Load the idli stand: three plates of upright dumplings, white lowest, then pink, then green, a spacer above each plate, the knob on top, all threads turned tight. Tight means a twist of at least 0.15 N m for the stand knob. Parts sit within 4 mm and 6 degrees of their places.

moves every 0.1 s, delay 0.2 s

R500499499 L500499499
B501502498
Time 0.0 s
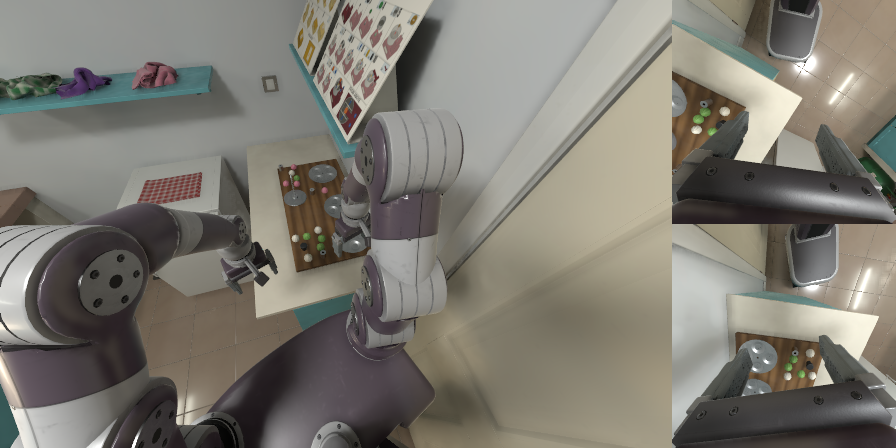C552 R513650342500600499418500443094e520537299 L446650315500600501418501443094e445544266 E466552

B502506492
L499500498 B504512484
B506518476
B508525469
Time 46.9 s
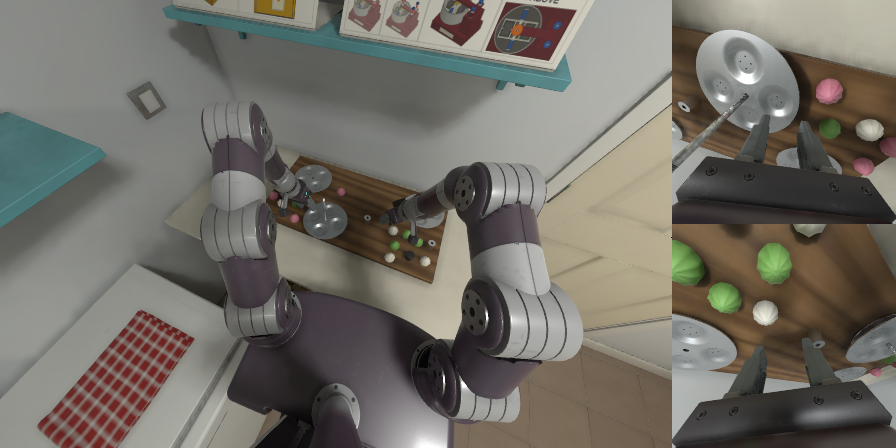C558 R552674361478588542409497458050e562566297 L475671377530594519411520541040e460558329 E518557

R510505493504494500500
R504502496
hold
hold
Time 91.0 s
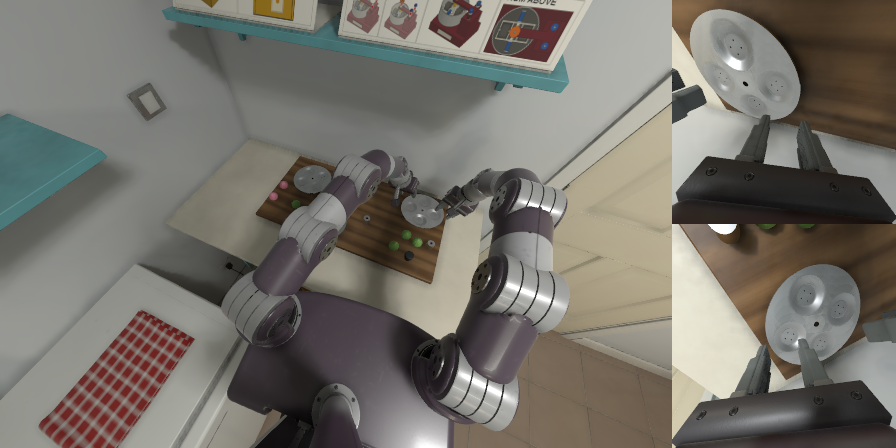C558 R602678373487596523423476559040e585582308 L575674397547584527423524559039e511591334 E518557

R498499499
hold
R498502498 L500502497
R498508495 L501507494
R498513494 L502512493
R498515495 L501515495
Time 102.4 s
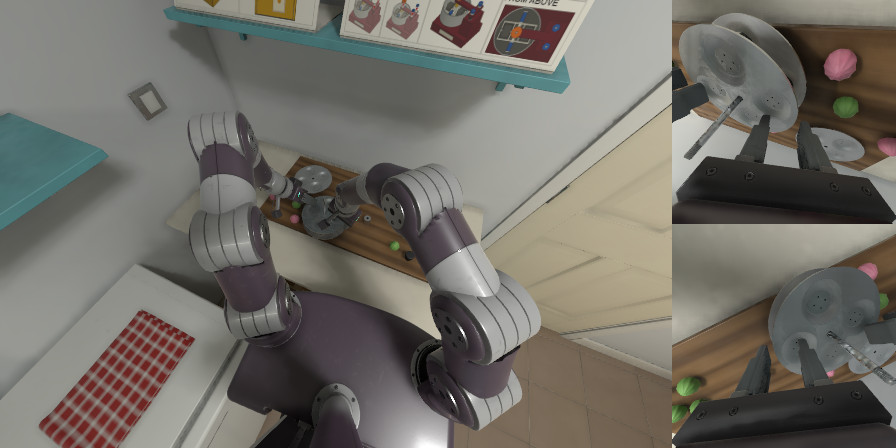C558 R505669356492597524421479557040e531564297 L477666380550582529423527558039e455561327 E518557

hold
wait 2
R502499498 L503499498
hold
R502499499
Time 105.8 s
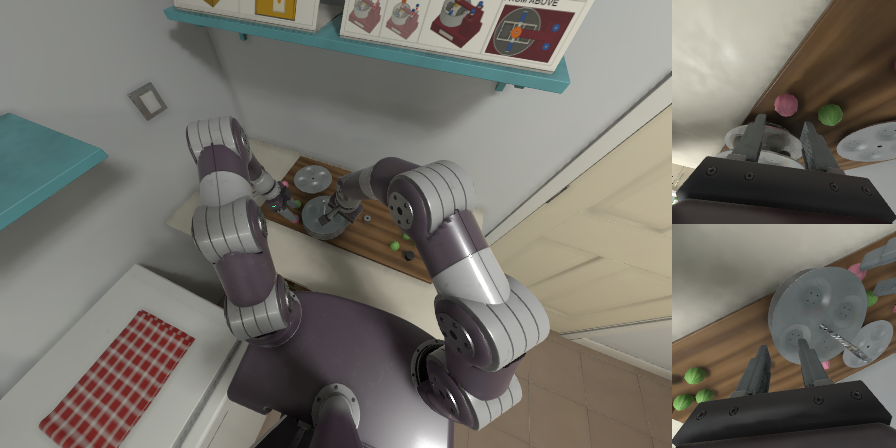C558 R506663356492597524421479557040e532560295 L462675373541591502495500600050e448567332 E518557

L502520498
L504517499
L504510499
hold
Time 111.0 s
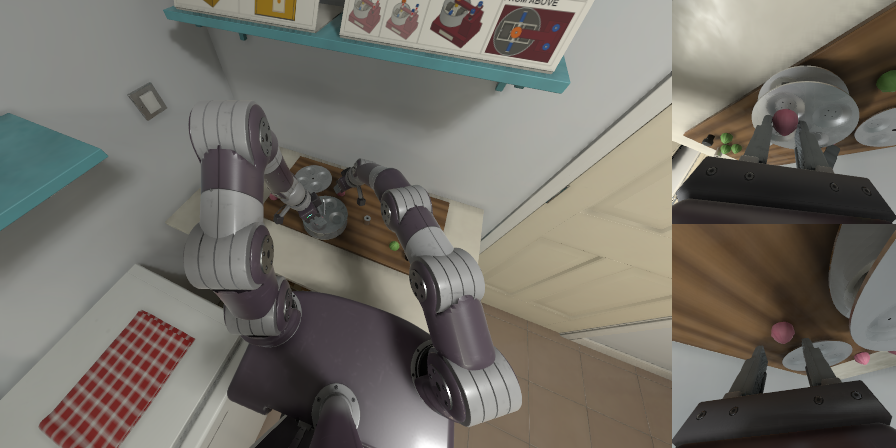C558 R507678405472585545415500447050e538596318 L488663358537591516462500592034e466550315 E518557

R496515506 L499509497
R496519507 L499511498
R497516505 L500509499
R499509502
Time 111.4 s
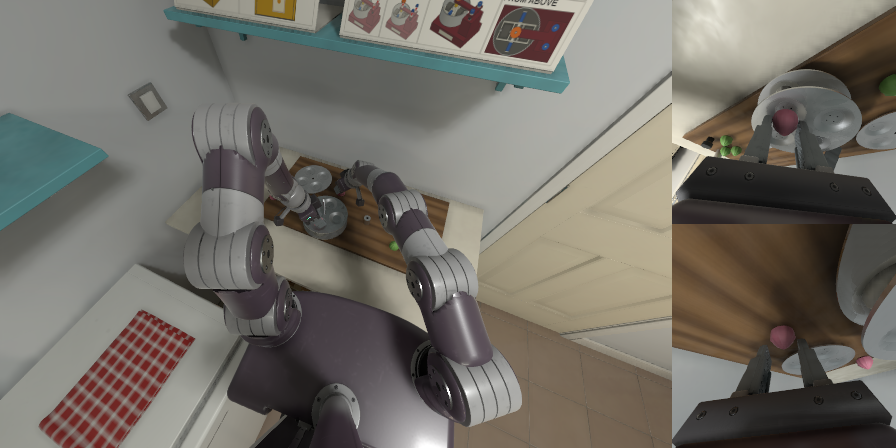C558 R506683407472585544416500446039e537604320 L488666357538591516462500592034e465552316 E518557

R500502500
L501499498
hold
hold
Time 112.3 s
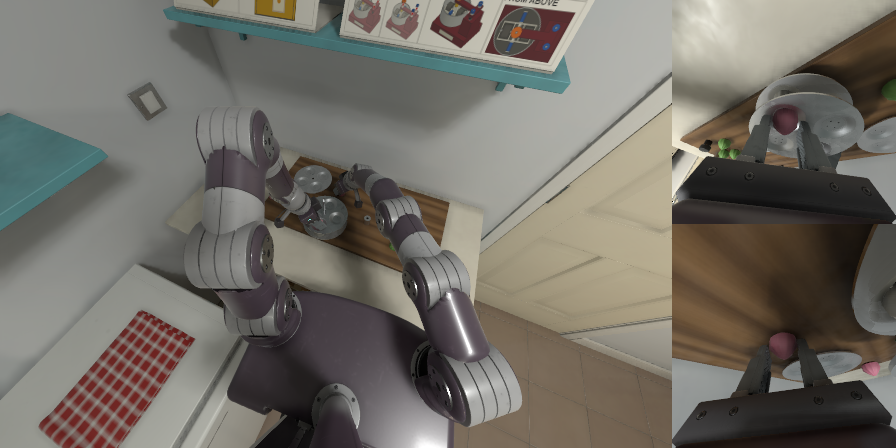C558 R505686408472585544416500446039e537608320 L488668357538591515462500592041e465553317 E518557

L500499499
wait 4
R501499498501500500497
hold
hold
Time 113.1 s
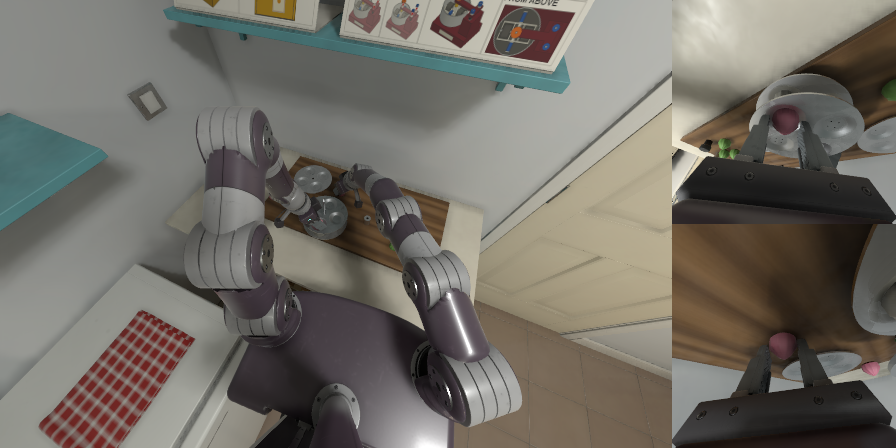C558 R505686408472585544416500446039e537608320 L488668357538591515462500592041e465553317 E518557

hold
R500498499500500500497
hold
hold
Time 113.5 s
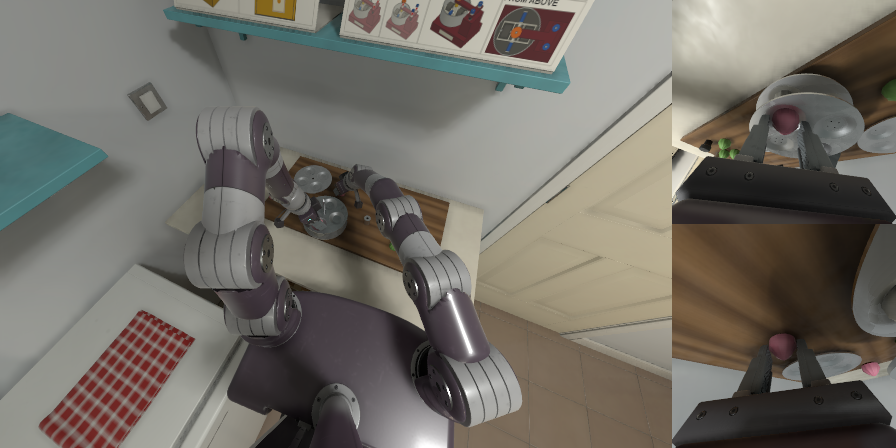C558 R505686408472585545416501446036e537607320 L488668357538591515462500592041e465553317 E518557

hold
hold
hold
R501488498 L500487499
R502477496 L497475502500498500510
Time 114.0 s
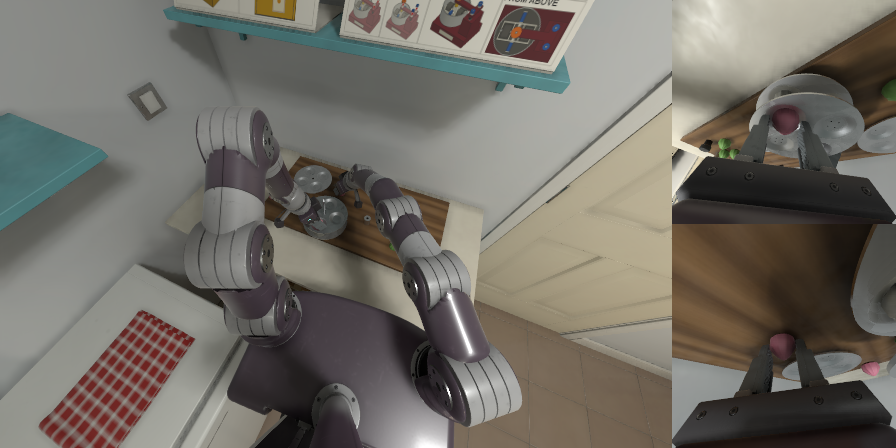C558 R505686408472585545416501446034e536607320 L488668357538591515462500592041e465553317 E518557

R505467488500497500500 L486473512499493502500
R509464477500493500500 L473480523497487503500
R514466467500490500500 L465490530495483504500
R517472460499487500500 L462498533495481504500
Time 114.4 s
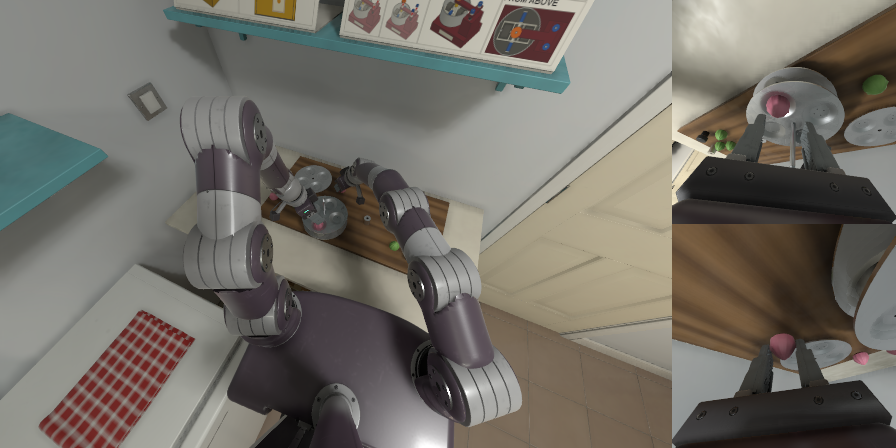C558 R507674404470585544418501442034e538593318 L482658363534592517453501588051e463548314 E518557

R519475456499486500500 L460506534496481505500
R518476454499485500500 L460512533496481505500
R511478453499485500500 L461516533496481505500
R501481452499484500500 L461519533496481505500
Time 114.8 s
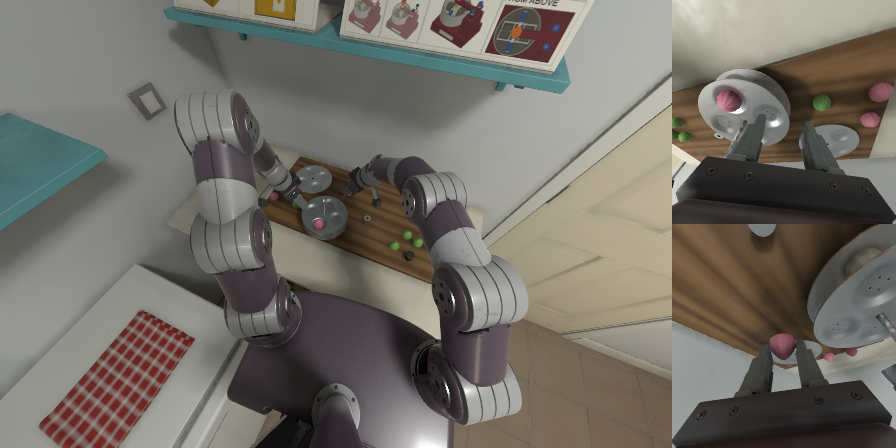C558 R514663387462584538430501428034e545575307 L465660377524595518431504572051e457552323 E518557

R484489456499485500500 L460521533496481505500
R470498462499486500500 L460521533496481505500
R466506470499489499500 L461521532496481505500
R470510478499492500500 L463519530497482505500
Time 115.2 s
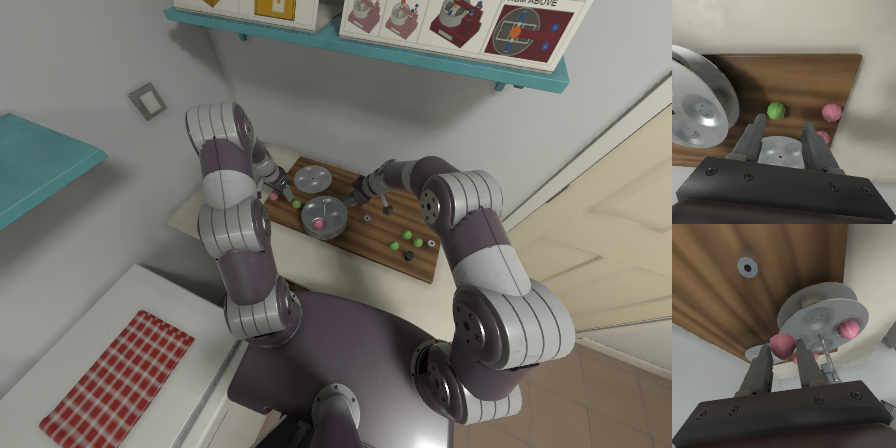C558 R509658369455585529446501416034e545567298 L449669391514598516414504551051e451563334 E518557

R481513486499495500500 L471515524498486505500
R493515492 L480510516499490504500
R499510496500499501500 L490505508500494502500
hold
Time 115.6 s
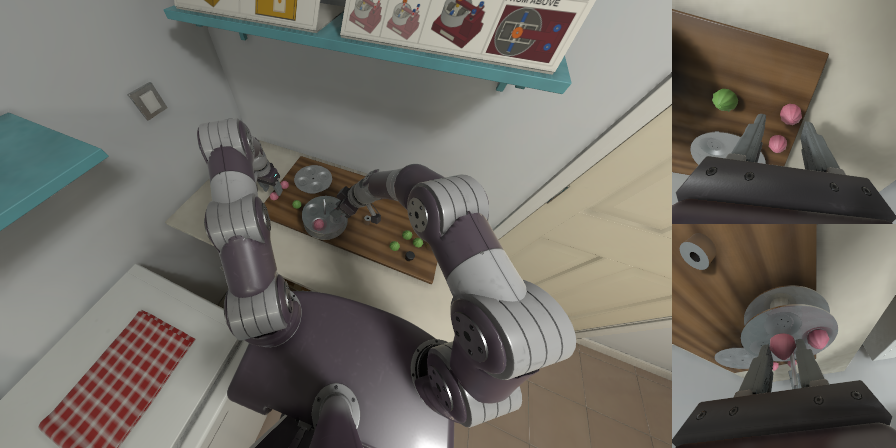C558 R501664363454585525453500412034e542569297 L436675401505599513405501532051e447575341 E518557

hold
hold
hold
hold
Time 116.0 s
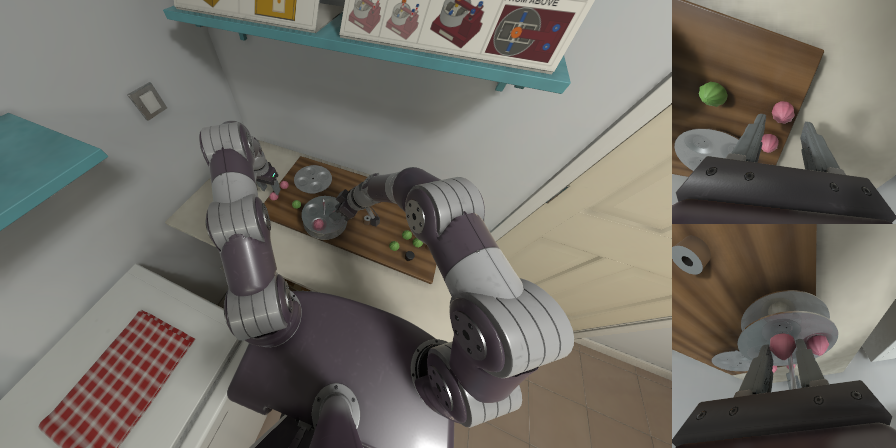C558 R500665363453585525454500411034e541570298 L435676402504599514405500530051e446576341 E518557

hold
R501504498 L502508499500500500497
R501509497 L503517499500500500496
R500511498 L503521500
R500509498 L502519500500500500497
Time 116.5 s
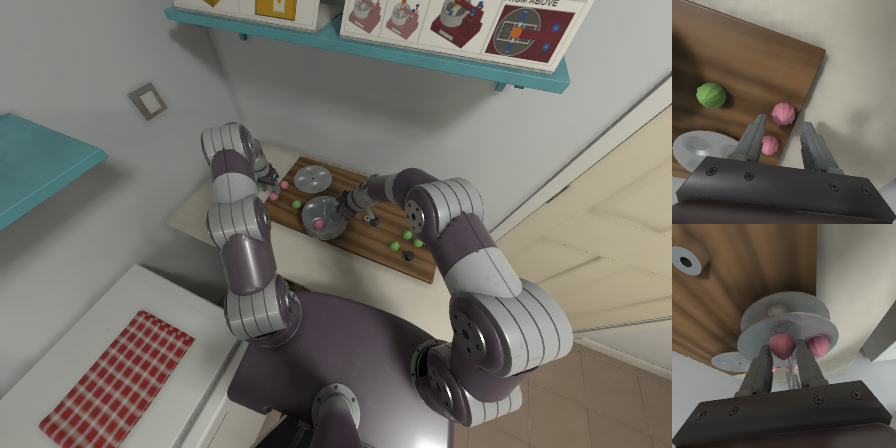C558 R500667363453585525454500411034e541571298 L436679402504599513405500530047e446579343 E518557

R501505498 L501511499
L501503498500500500497
hold
L501498499500500500497
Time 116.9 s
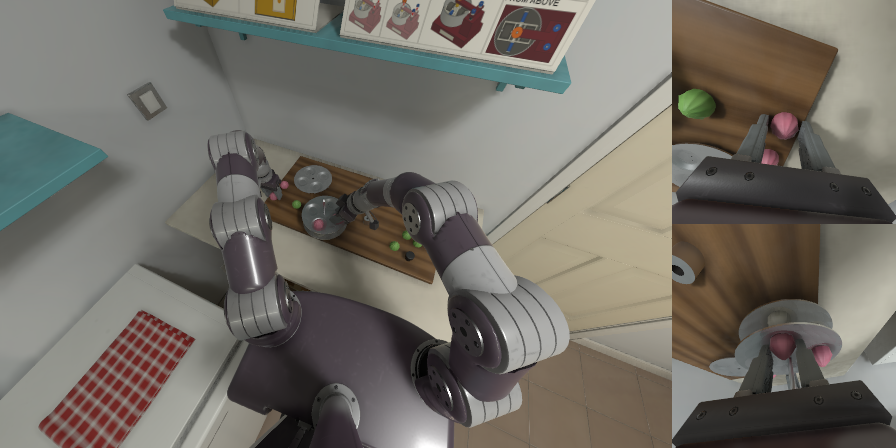C558 R500670362453585525454500411034e541573298 L436685402505599513405501530040e446583344 E518557

R500499499
R500499499500500500497
R500499499500500500509
R501499499500500500510 L500498499501500500497
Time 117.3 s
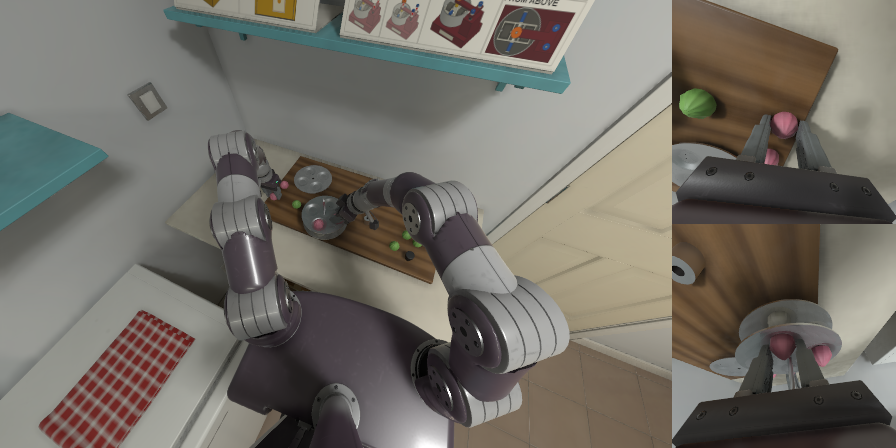C558 R500670363453585525454500411033e541573299 L436685403505599513405501530037e446583344 E518557

R501499499500500500507
hold
hold
hold
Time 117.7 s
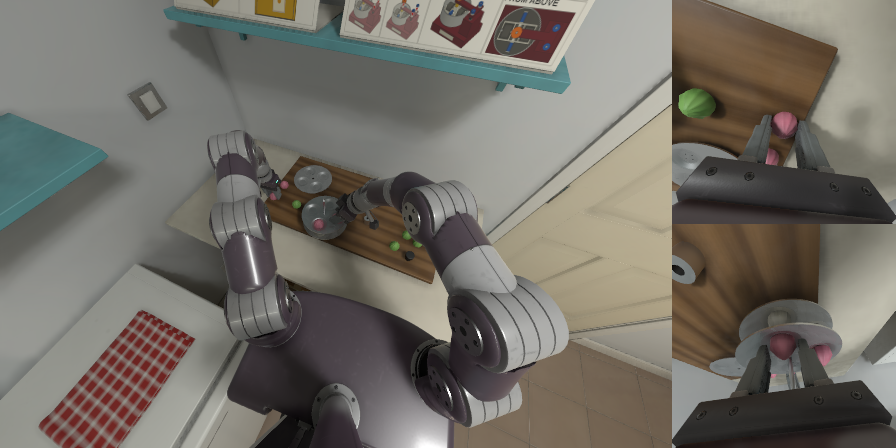C558 R500670363453585524454500411040e541573299 L436685403505599513405501530035e446583344 E518557

L501499498500500500497
L501499498500500500496
hold
hold
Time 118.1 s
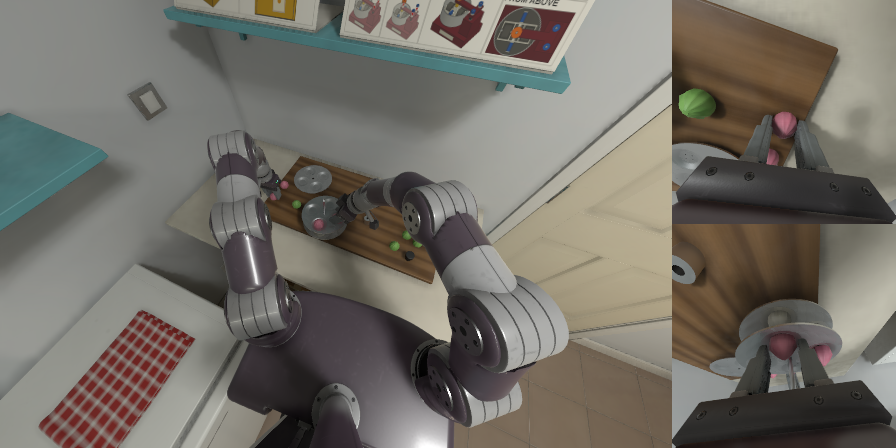C558 R500670363453585524454500411040e541573299 L436685402505599513405501530033e446583344 E518557

hold
R501489498 L501486499
R503479498500500499500 L504474498
R512474496498502496500 L516465493
R523478493495505492500 L530464487
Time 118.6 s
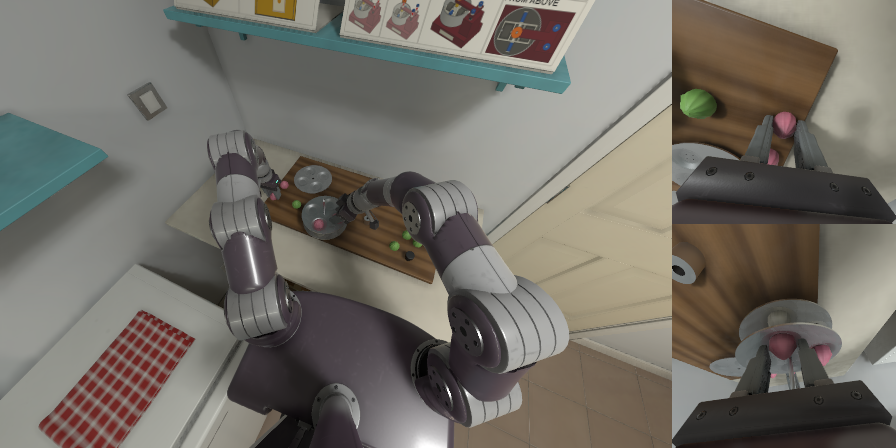C558 R500667362453585524454500411040e541570297 L436682402505599514405500530032e447579342 E518557

R531486492493507489500 L542468484
R535496492492507487500 L548473482
R535504492492507487500 L550477480
R532508492492507488500 L550477480
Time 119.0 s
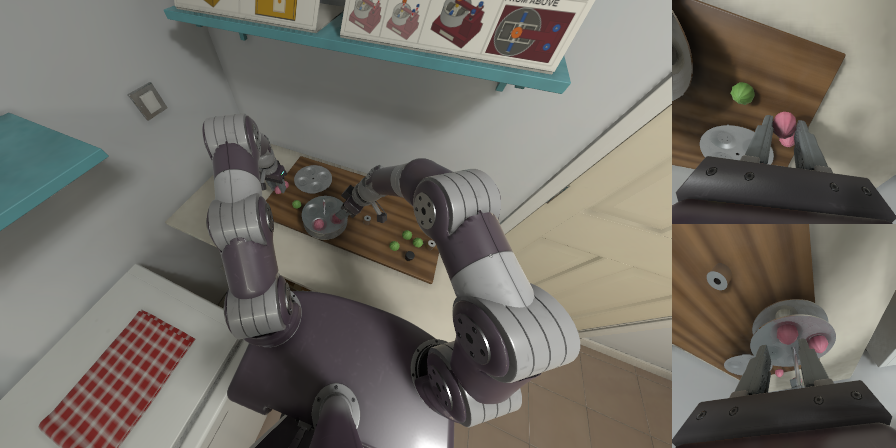C558 R510659361465591521447500415040e543562296 L449668398504599514404500530032e456565337 E518557

R525508493494506490500 L551478480499500500500
R519507495496504493500 L552480479
R511504496498502496500 L553487479
R505500498499501498500 L553494479
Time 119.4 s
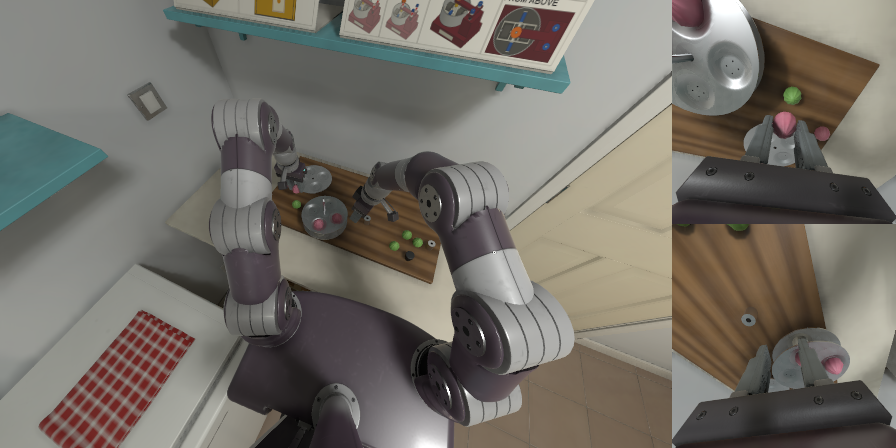C558 R521662358481597514440500420040e544562297 L470659390504599514404500529032e468556329 E518557

R501499499 L549502481
L541508484
L526515489
L513518493
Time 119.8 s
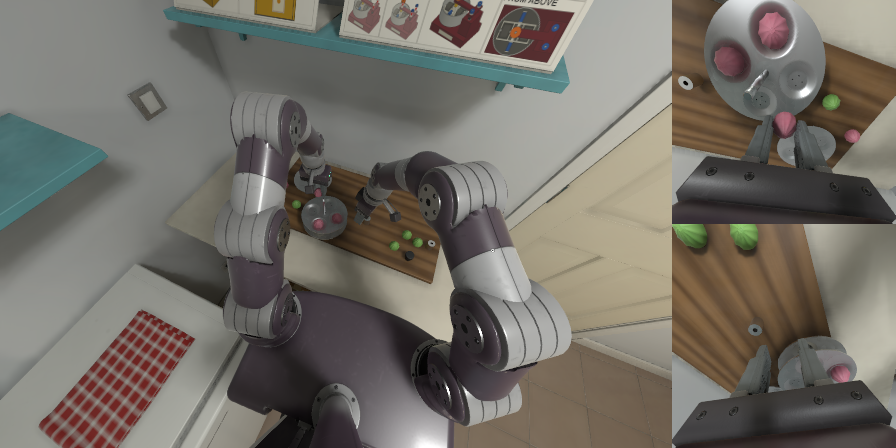C558 R523663358484598513439500421040e543562298 L490658382504599513404500529032e478554325 E518557

L504512497
hold
hold
L501499498
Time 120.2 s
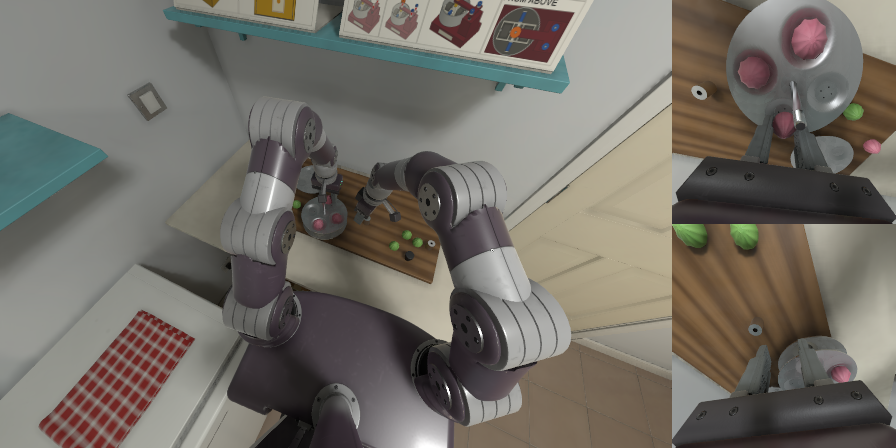C558 R523663358484598513439500421040e544562298 L495664380504599513404500530032e480556327 E518557

hold
hold
hold
L501504498
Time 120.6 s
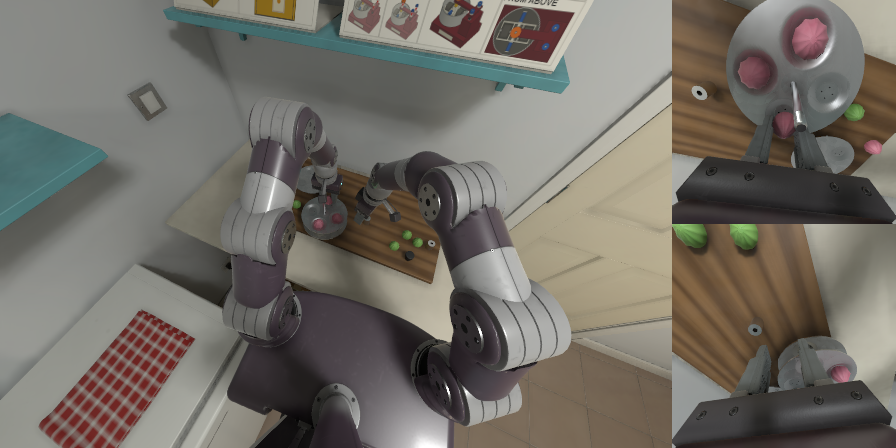C558 R523663358484598513439500421040e544562298 L495664380504599513404500530032e480556327 E518557

L503508498
L503510498
L501509499
L500505499
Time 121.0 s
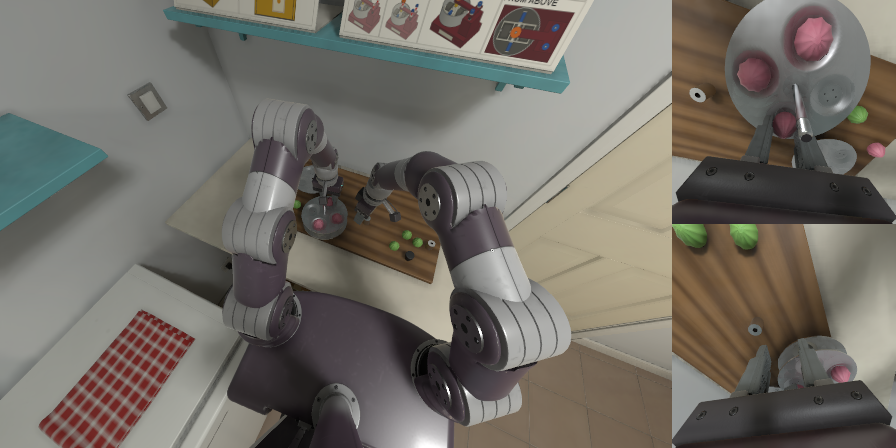C558 R523663358484598513439500421040e544562298 L496667380504599513404500530032e481558328 E518557

L500501499501500500500
hold
hold
L500499499500500500508
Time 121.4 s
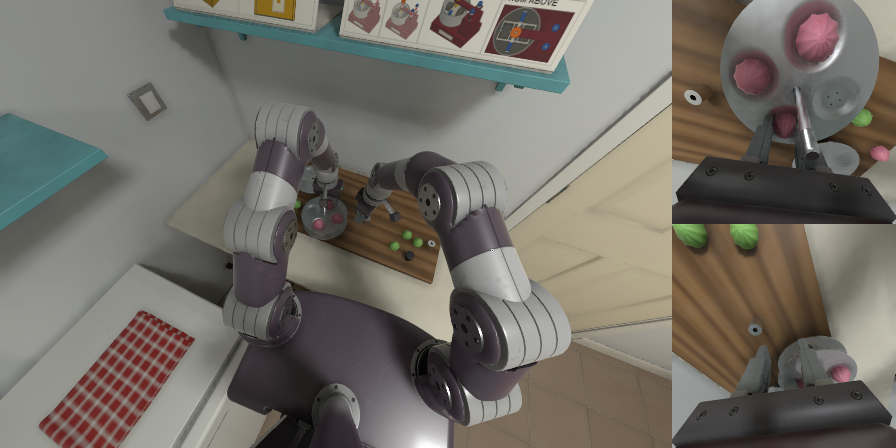C558 R523663358484598513439500421040e544562298 L496669380504599513405500530032e481559329 E518557

hold
hold
hold
hold
hold
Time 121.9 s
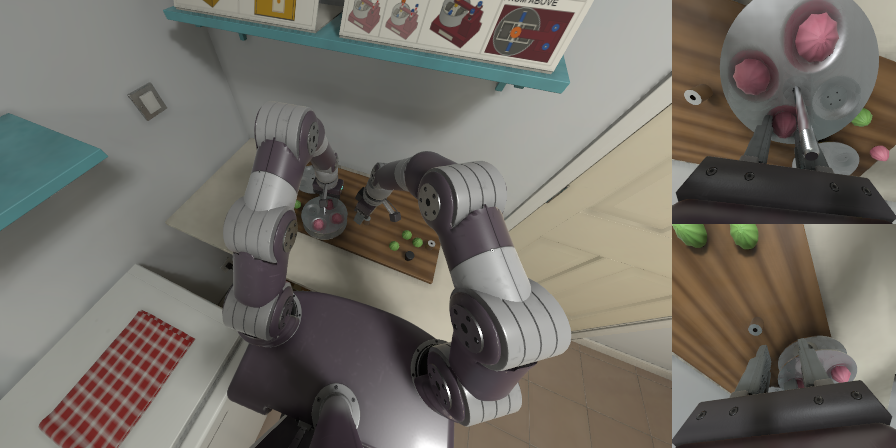C558 R523663358484598513439500421040e544562298 L496669380504599513405500530040e481559329 E518557

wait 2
L500488499
L498477501500500500510
L487474509501501500500
L474478518502503499500
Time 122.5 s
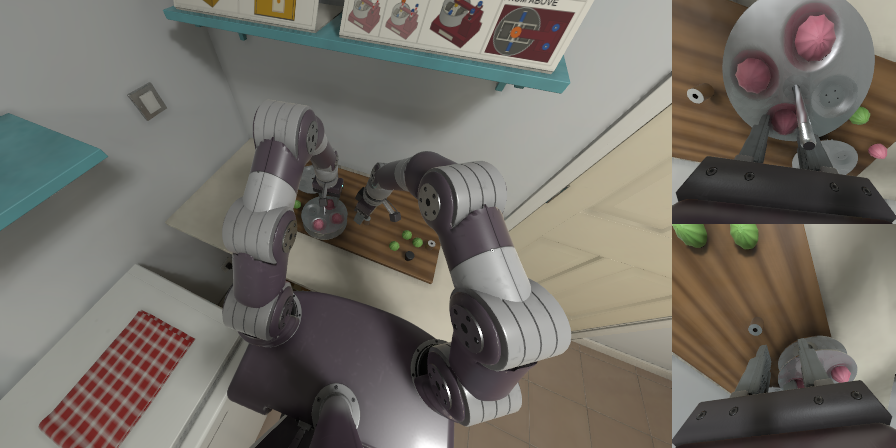C558 R523663358484598513439500421040e543562298 L496664380505599513405500530050e480557327 E518557

L464486525502504499500
L459495529503504499500
L459505530503504499500
L460512529503504499500
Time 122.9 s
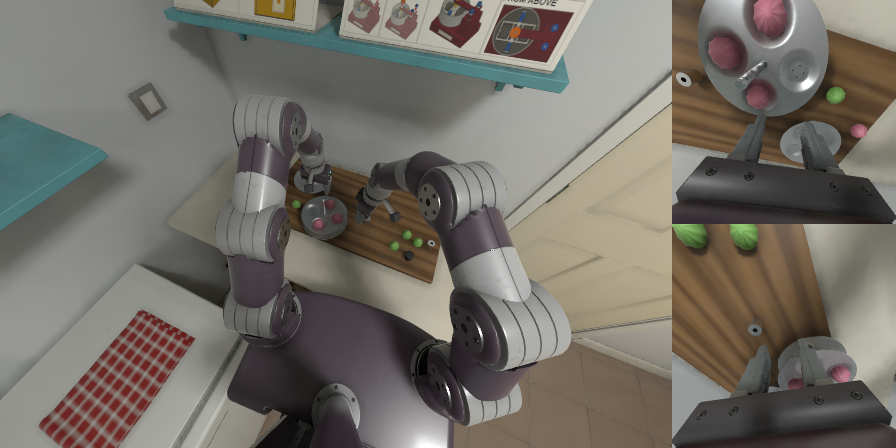C558 R523663358484598513439500421040e544562298 L482658390507598516406501534050e472556329 E518557

L460517528504503500500
L461519528504503500500
L461519527504504499500
L461519527503504499500
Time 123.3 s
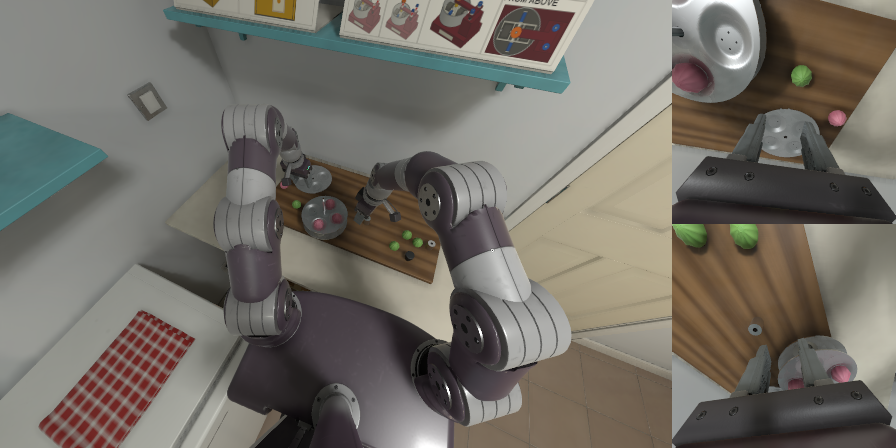C558 R523663358484598513439500421040e544562298 L466665403509598520408501539050e462566337 E518557

L463519526503503499500
L466518525504503500500
L473514519503503500500
L481509513
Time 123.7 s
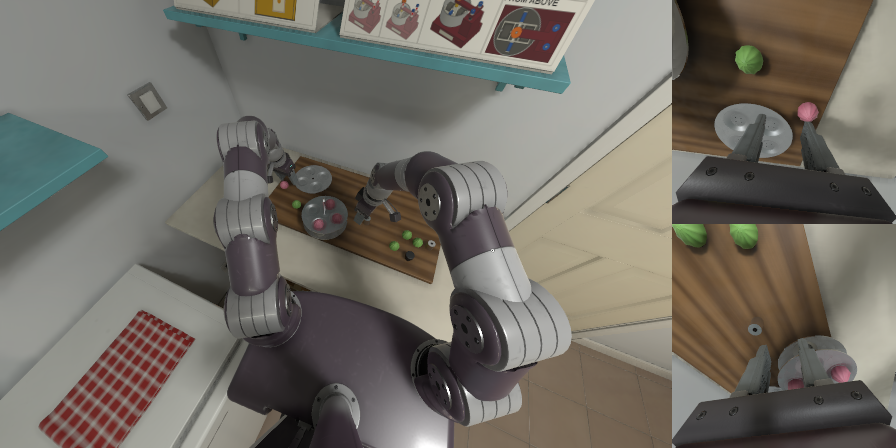C558 R523663358484598513439500421040e544562297 L450673414512597523410501545050e452579344 E518557

L490505506502500500500
hold
L501499499
hold
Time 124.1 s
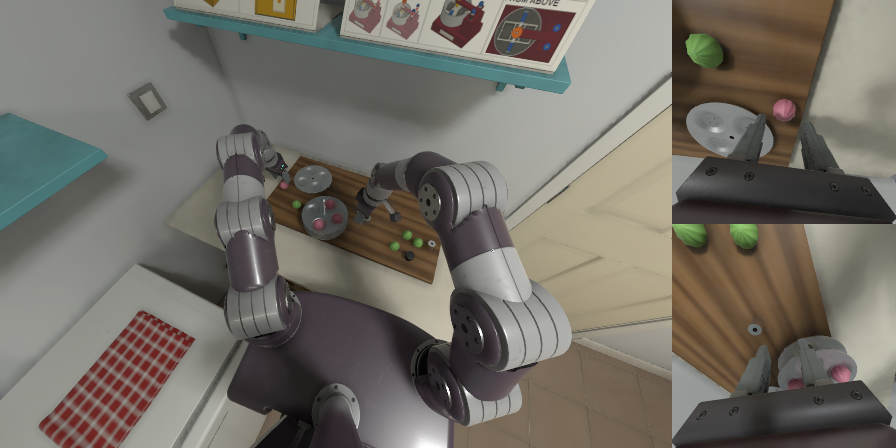C558 R523663358484598513439500421040e544562297 L444676418513596524411501546050e449585345 E518557

hold
hold
L502508501500500500497
L504516502500500500496
L505520502
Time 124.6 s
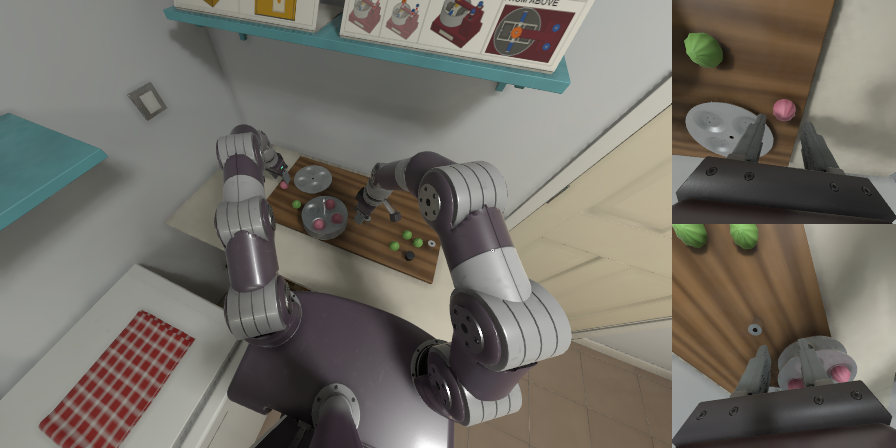C558 R523663358484598513439500421040e544562297 L445676418513596525411500546050e449586346 E518557

L503518502500500500497
L502511500
L501502499501500500497
hold
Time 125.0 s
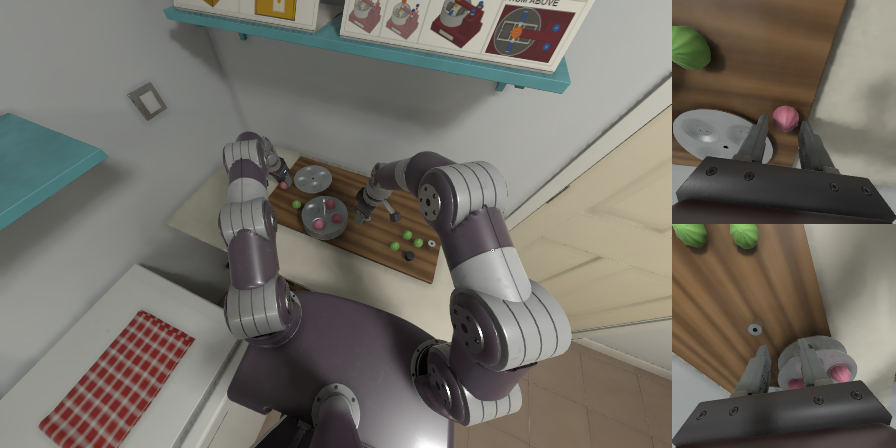C558 R523663358484598513439500421040e544562297 L446684419513596524411501546043e449592348 E518557

hold
L501499499
hold
L501499499500500500497
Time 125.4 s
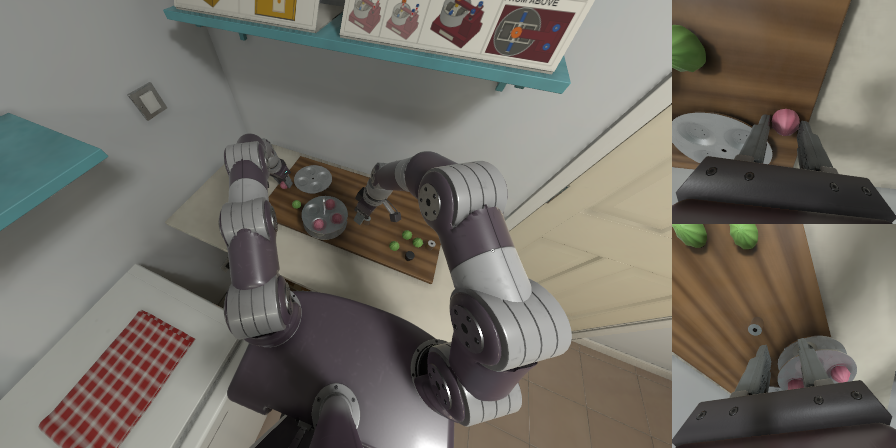C558 R523663358484598513439500421040e544562298 L446684420513596525411500546040e449592348 E518557

L500498498500500500496
hold
hold
L501499499500500501497
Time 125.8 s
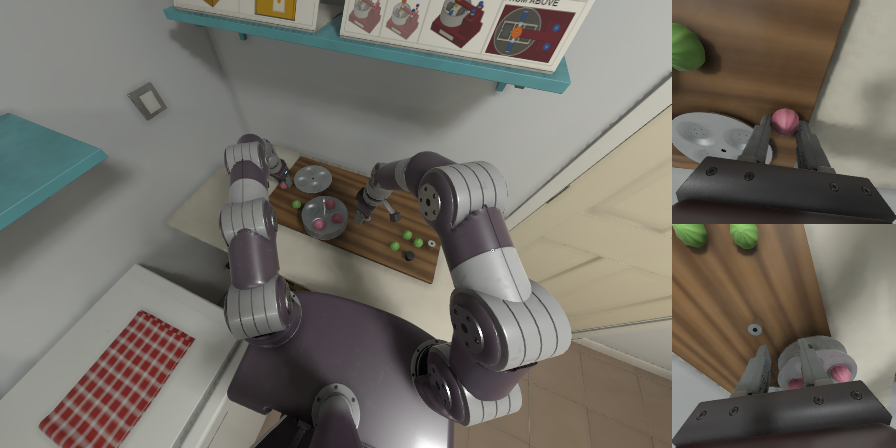C558 R523663358484598513439500421040e544562297 L446684420513596524411501546036e449592348 E518557

L501499499500500501496
L501499499500500500509
L501498499500500500497
hold
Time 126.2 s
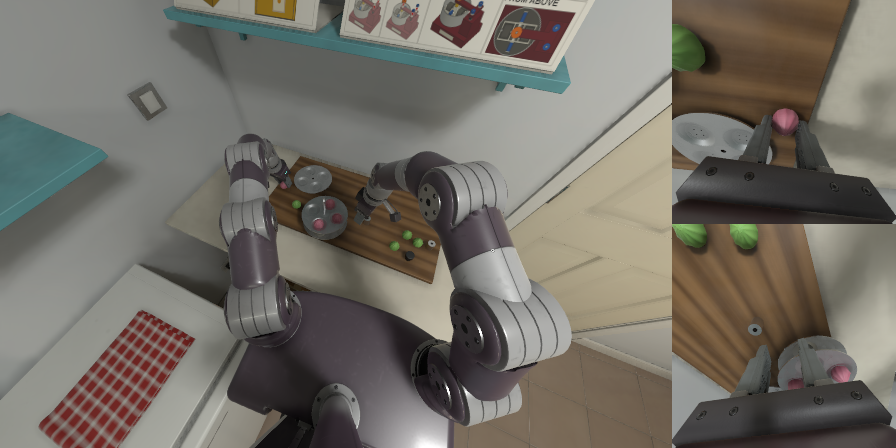C558 R523663358484598513439500421040e544562297 L446685420512596524411500546034e450592348 E518557

hold
L501499498500500500496
L500499498500500500509
L500499498500500500497
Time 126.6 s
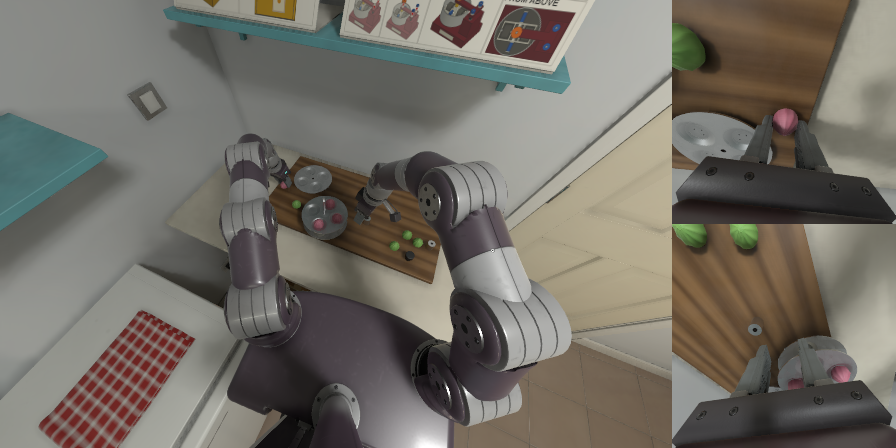C558 R523663358484598513439500421040e544562297 L446684420512596524411500546032e450592348 E518557

L501498499500500500496
L501498499500500500509
L501498499501500500497
hold
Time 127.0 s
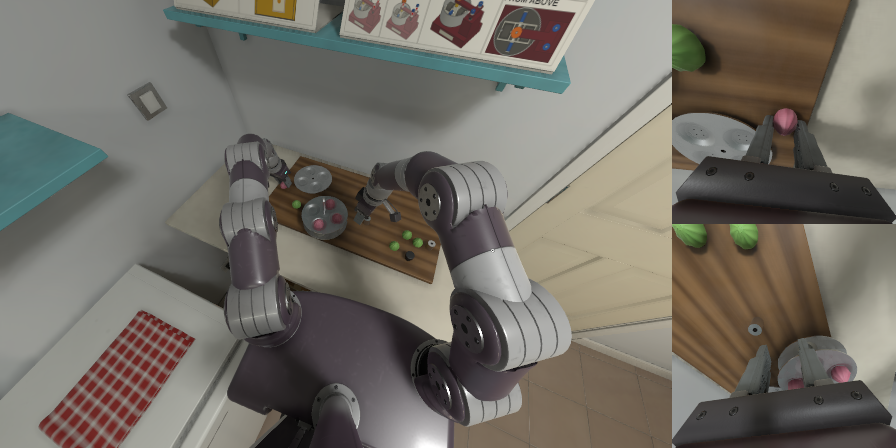C558 R523663358484598513439500421040e544562297 L446684420513596524411500546030e450592348 E518557

L500499498500500500509
hold
L501499499500500500497
R501500499500500501503 L501497499500500500509
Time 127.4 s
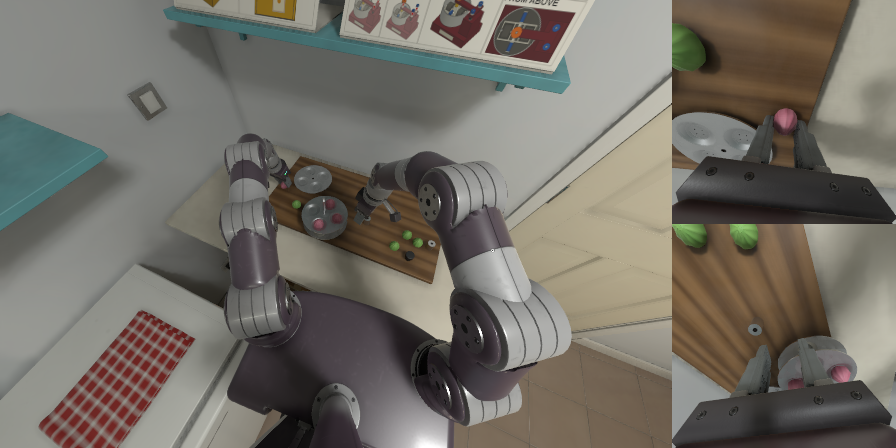C558 R523663358484598513439500421040e544562297 L446685420513596524411500546030e449592348 E518557

R505504502502498503500 L501488498
R510508505503496505500 L502477496500501500500
R516513508505494507500 L510469488500505500500
R520517511507493510500 L518468477500510500500
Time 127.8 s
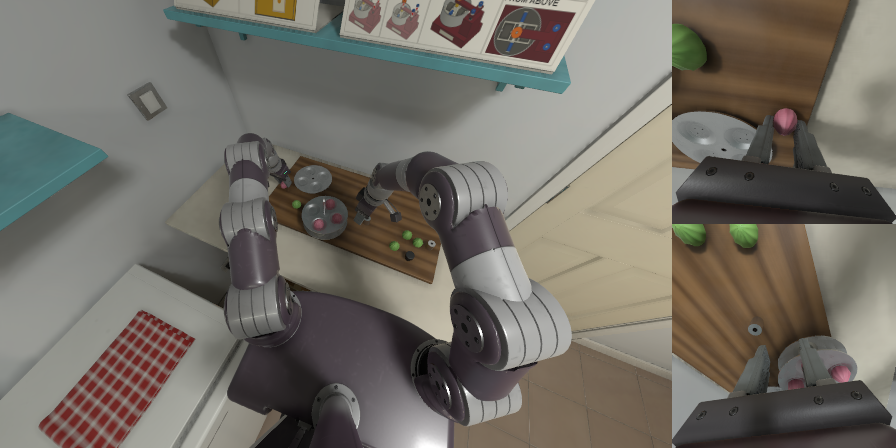C558 R524664359481597514441500419043e546563298 L446682419513596524411500546030e450589347 E518557

R522519512508492511500 L526473467500514500500
R521518511507493510500 L530479461499516500500
R516513509506494508500 L532484458499518500500
R511509507504496506500 L532485458499518499500
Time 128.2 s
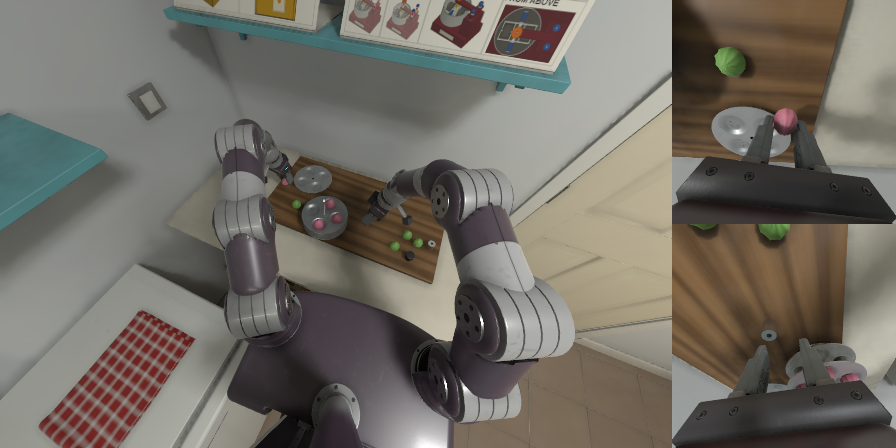C558 R532672364466592519449500414043e554571302 L454670410516596523419499559031e454572340 E518557

R506505503502498503500 L532485457499518499500
L532485457499518499500
R500499498501500500500 L533485457499518500500
L532485457499518500500
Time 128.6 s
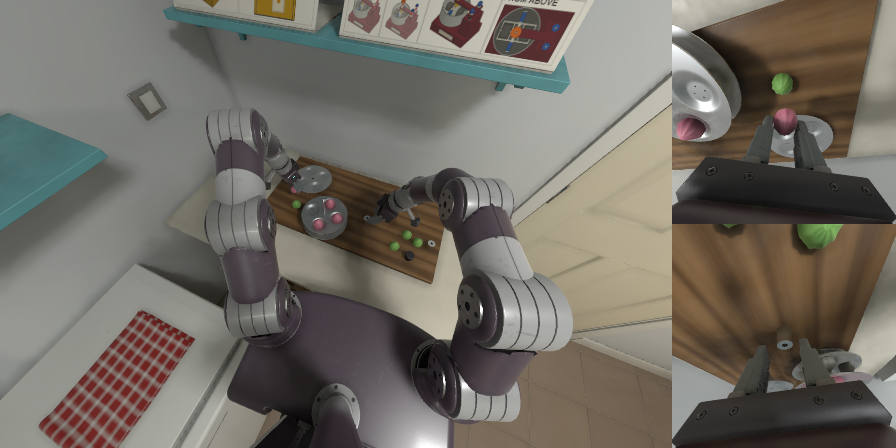C558 R536676366459589521454500411043e558575304 L467665393521596518436499577031e459560331 E518557

L529489461499516499500
L524494468499513499500
L515505479499509500500
L508512490
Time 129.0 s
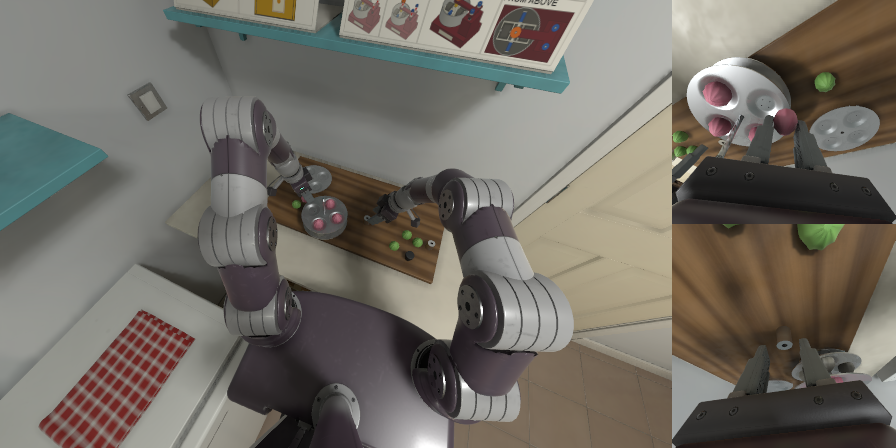C558 R535676366459588522454500411043e557575304 L479660377525596512456500590031e465553323 E518557

L503511496
hold
L500499498
hold
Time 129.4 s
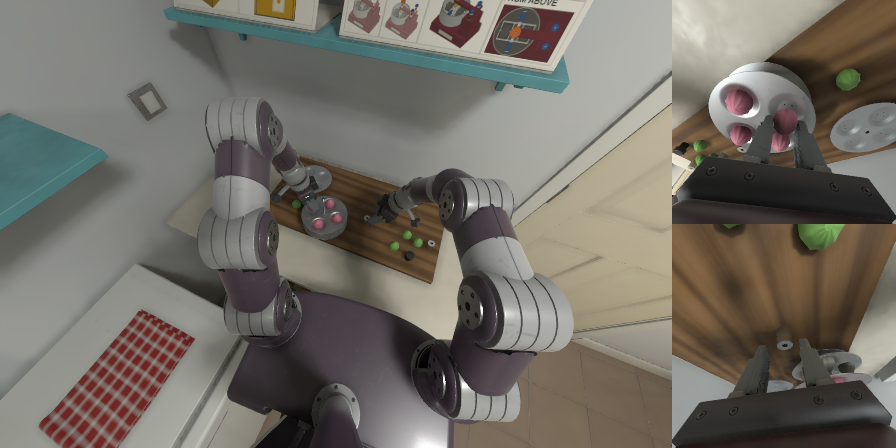C558 R535676366459588522454500411043e558575304 L482664373525596510461500592031e466554323 E518557

hold
hold
hold
R497505501500500500497 L500504500
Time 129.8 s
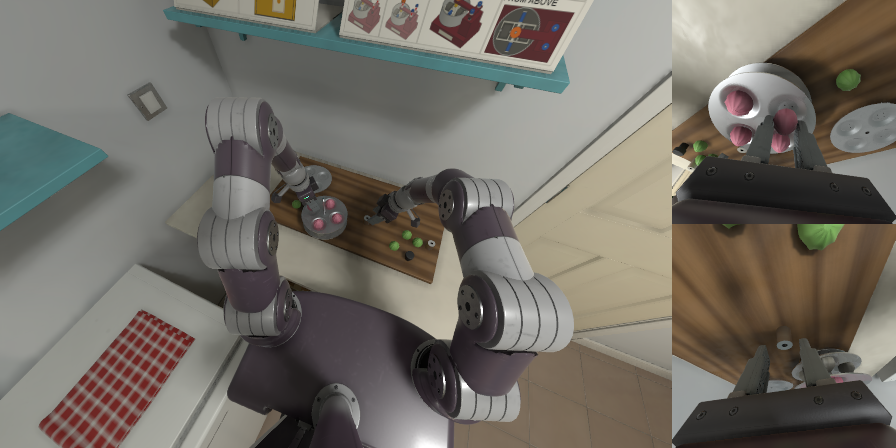C558 R535676366459588522454500411043e558575304 L482663373525596510461500592031e466554324 E518557

R494511502500500500496 L500509500
R493515502 L500510500
R494516502500500500497 L500509500
R495515501 L501504499501501500500
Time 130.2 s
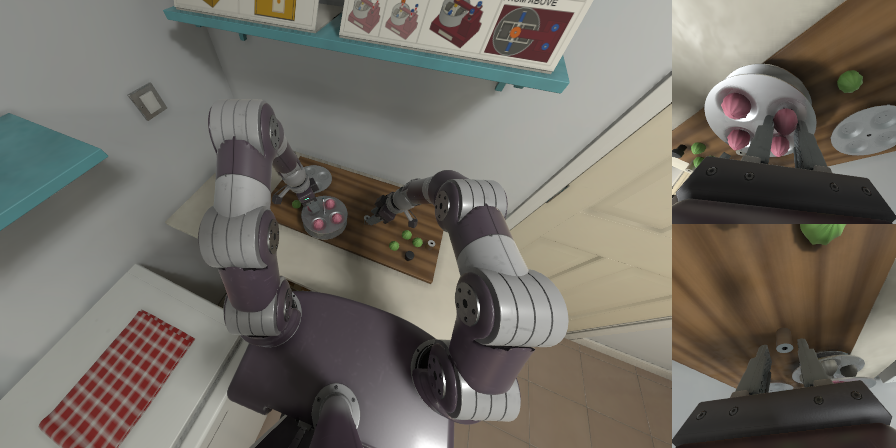C558 R533680367459589522454500411039e557578306 L482667373525596510461501592031e466556325 E518557

R497512500501500500497 L501501498
R499506500
R500502499
hold
